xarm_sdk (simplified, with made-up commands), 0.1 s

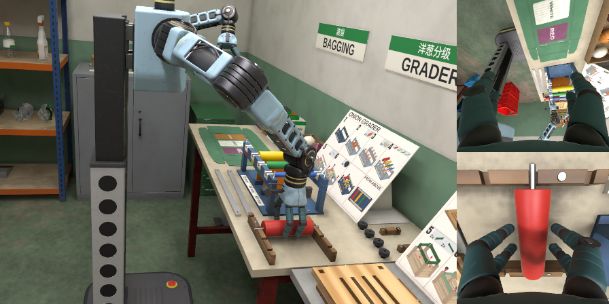R 401 -378 34, 0 0 -100, -2 100 0, 55, tips 19 -36 131, 19 35 131, -19 35 131, -19 -36 131. L 334 369 360, -8 -38 -92, 98 -21 0, 112, tips 19 66 131, 19 -66 131, -19 -66 131, -19 66 131. Base. Camera -22 -1324 620, 22 91 -35, 98 -20 10
right.set_servo_cartesian([401.1, -377.6, 34.2, 180.0, -0.2, -178.6])
right.set_gripper_position(420)
right.move_thumb(18.7, -35.9, 130.9)
right.move_index(18.6, 35.5, 130.9)
right.move_middle(-18.6, 35.5, 130.8)
right.move_ring(-18.6, -35.9, 131.0)
left.set_servo_cartesian([334.4, 368.6, 360.2, 179.9, 23.1, 78.0])
left.set_gripper_position(850)
left.move_thumb(18.6, 66.1, 131.0)
left.move_index(18.6, -66.1, 131.0)
left.move_middle(-18.6, -66.1, 131.0)
left.move_ring(-18.6, 66.1, 131.0)
base.move(0.0, 0.0, 0.0)

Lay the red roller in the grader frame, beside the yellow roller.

right.set_servo_cartesian([400.8, -378.1, 31.3, 180.0, 0.0, -178.6])
right.set_gripper_position(421)
right.move_thumb(18.7, -35.7, 130.8)
right.move_index(18.6, 35.8, 131.0)
right.move_middle(-18.6, 35.9, 130.8)
right.move_ring(-18.6, -36.0, 131.0)
left.set_servo_cartesian([334.0, 368.5, 360.4, 179.8, 23.1, 78.0])
